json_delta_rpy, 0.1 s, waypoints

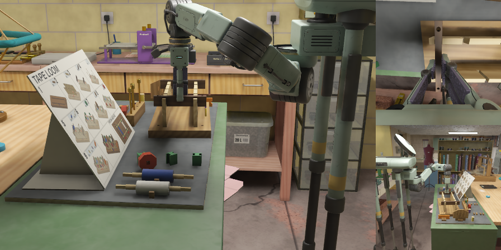R 554 -13 994, 0 0 -100, 7 -100 0, 12. Base. Camera 400 1306 1306, 9 -95 -29, -100 -10 0

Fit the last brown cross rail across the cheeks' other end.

{"arm": {"position": {"x": -0.4, "y": -0.1, "z": -12.6}, "rotation": {"roll": 0.1, "pitch": 0.4, "yaw": 0.4}, "grip": 0.05}, "base": {"forward": -0.2, "left": -0.1, "turn_left": 0.0}}
